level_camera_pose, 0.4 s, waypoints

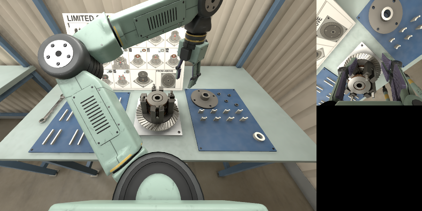R 116 277 383, -1 100 -1, 70 0 -71, 64. Base. Head 0 50. Camera 458, 0 77 64, 100 0 0
R529569346499600499570500429064 B500500500 E500500

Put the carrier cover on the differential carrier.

R562593356500600500570500429064
